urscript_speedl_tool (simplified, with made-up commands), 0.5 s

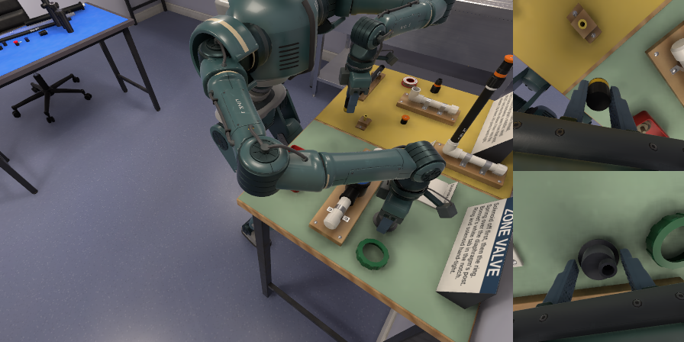R 286 615 341, 0 100 0, -57 0 -82, 59. L 248 526 672, 0 100 0, -7 0 -100, 29. Base. Camera 638, -4 77 63, 100 6 0

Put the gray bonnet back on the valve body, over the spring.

right: speedl(in_tool([0.000, 0.000, 0.001, 0.00, 0.00, 0.00]), a=5)
right: rq_move(221)
left: speedl(in_tool([0.000, 0.000, 0.000, 0.00, 0.00, 0.00]), a=5)
left: rq_move(255)
set_base([0.000, 0.000, 0.000])
